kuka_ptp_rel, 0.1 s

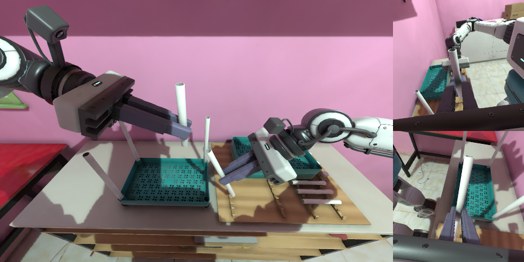R joints 98 63 -99 126 -66 50 -35, 366 -80 169, 1 66 -75, 100 -2 0, 13. L joints 100 63 -79 123 140 -47 142, 354 25 360, -1 -91 -42, -100 1 1, 13. Torso joints 299. Base. Head 0 40. Camera 155 0 518, 77 0 -64, 0 -100 0

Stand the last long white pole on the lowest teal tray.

R: PTP_REL {A1 -0.94, A2 1.00, A3 -0.29, A4 0.43, A5 3.54, A6 -3.34, A7 -3.80}
R: GRIP(0.4)
L: GRIP(0.3)
